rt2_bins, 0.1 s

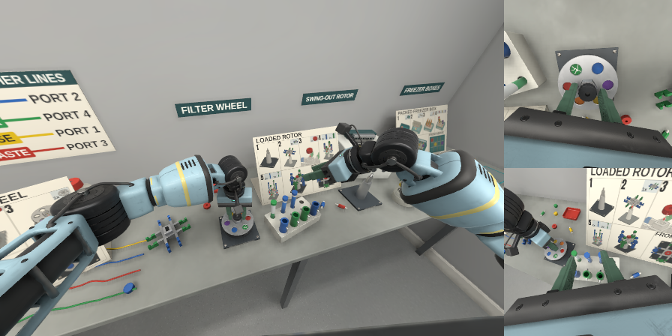R 488 -213 269, 53 48 -70, 67 -74 0, 46. L 487 25 81, -1 -1 -100, 6 100 -1, 39. Base. Camera 103 -5 593, 79 -5 -61, -6 -100 0

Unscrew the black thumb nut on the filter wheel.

0 128 128 128 128 128 128 149 128 128 128 128 128 128 255 128 128 128
